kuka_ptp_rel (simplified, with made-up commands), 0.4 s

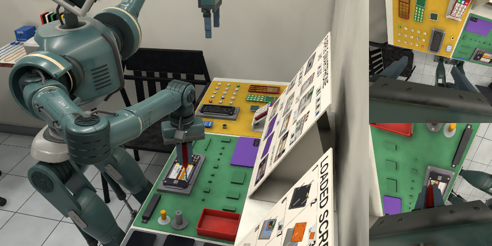R joints 92 42 -97 116 -91 84 -42, 393 -138 99, -1 0 -100, -89 -45 1, 14. L joints -12 123 30 109 125 -93 32, 365 337 321, 0 0 -100, 0 -100 0, 110. Torso joints 360. Base. Camera 698 -992 759, -28 81 -51, 95 29 -7

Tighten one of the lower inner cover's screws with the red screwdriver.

R: PTP_REL {A1 0.71, A2 -0.26, A3 -0.34, A4 0.06, A5 0.39, A6 0.26, A7 -47.54}
R: GRIP(0.0)
L: PTP_REL {A1 0.09, A2 0.16, A3 0.14, A4 -0.26, A5 0.22, A6 -0.25, A7 -0.10}
SET_torso({t1 -2.2})
